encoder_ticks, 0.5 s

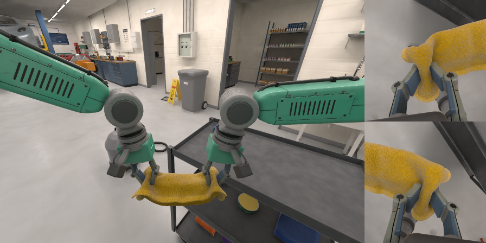R joints 111 29 78 112 -72 -74 79, 428 -86 949, 0 14 -99, -1 -99 -14, 13. L joints 136 19 48 113 -49 -50 63, 429 94 951, 0 -14 -99, 0 -99 14, 12. Torso joints 240. Base. Head 0 26. Camera 136 -1 1275, 90 0 -44, 0 -100 0
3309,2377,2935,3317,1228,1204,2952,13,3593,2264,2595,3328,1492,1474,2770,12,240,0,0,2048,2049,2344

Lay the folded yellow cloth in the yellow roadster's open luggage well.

3309,2378,2936,3318,1227,1205,2949,7,3594,2264,2595,3328,1493,1474,2774,6,240,0,0,2237,2050,2345
